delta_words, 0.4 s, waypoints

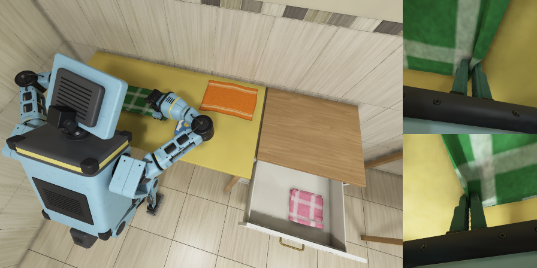R -234 952 563, 2 100 4, 28 -4 96, 5. L -567 952 665, 1 100 3, -29 3 -96, 8. Base. Camera 1787, 0 90 43, 100 1 0

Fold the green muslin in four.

R right 1 down 4 away 2 tipaway 0 close 5 L left 1 down 3 away 2 tipaway 0 close 3 B500500500
